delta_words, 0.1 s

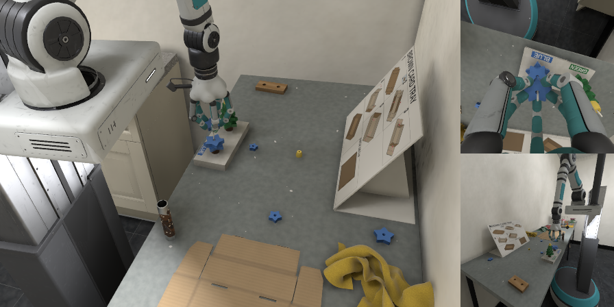R -97 636 913, 0 100 0, 84 0 55, 31, tips 0 -24 146, 23 -7 146, 14 19 146, -14 18 146, -22 -8 146. Base. Camera 1568, -5 64 77, 100 7 0

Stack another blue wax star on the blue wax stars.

R down 30 tipaway 0 close 15t500505498i492503497m498496498r503494497l508502496 B500500500
